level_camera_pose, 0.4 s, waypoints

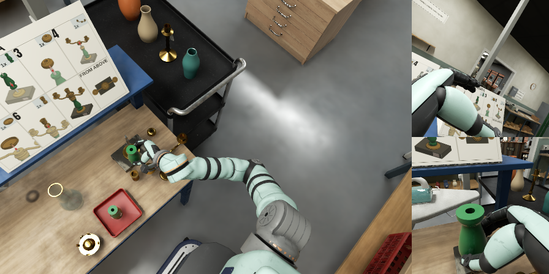R -139 895 325, -68 72 -10, -12 3 99, 33, tips 14 15 104, 20 61 105, 6 60 105. L -346 518 -55, 62 6 78, 75 27 -61, 81, tips 13 10 103, 18 -89 104, 3 -89 105. Base. Camera 1952, 10 91 41, 99 -11 0
R465724331432572490488503599033t500500500i500500500m500500500 L414630236562506578575527439081t500500500i500500500m500500500 B500500500

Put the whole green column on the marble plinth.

R457714347431572494495504600018t501518496i499492498m500491497
